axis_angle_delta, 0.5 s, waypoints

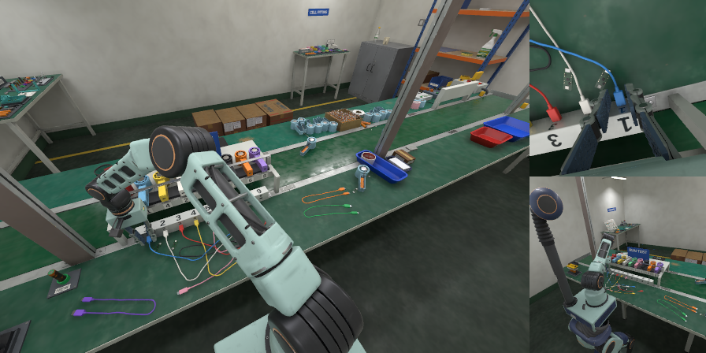R 541 333 47, 0 -1 -100, 1 100 -1, 27. Base. Camera -4 100 717, 67 -32 -67, -43 -90 0

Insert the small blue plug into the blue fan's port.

position: -3.5 -16.4 2.4; rotation: 0.02 0.00 -1.00 31.7; gripper: 2.2
